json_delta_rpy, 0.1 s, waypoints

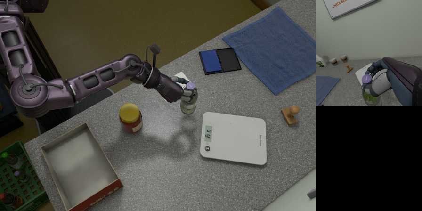R 599 -341 190, 71 39 -58, 49 -87 0, 21, tips 12 23 104, 20 57 105, 4 57 105, -9 35 47, -18 35 43. Camera 506 -807 958, 0 46 -89, 100 -1 -1

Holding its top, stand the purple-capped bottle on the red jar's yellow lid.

{"arm": {"position": {"x": 0.3, "y": -0.1, "z": 1.2}, "rotation": {"roll": 0.0, "pitch": 0.5, "yaw": -0.2}, "grip": 0.08, "thumb": {"thumb_x": 1.7, "thumb_y": 18.3, "thumb_z": -6.1}, "index": {"index_x": -1.5, "index_y": -7.7, "index_z": -2.1}, "middle": {"middle_x": 0.0, "middle_y": -11.1, "middle_z": -4.5}, "ring": {"ring_x": 0.7, "ring_y": -0.6, "ring_z": 0.8}, "little": {"little_x": 0.5, "little_y": -0.8, "little_z": 0.6}}}
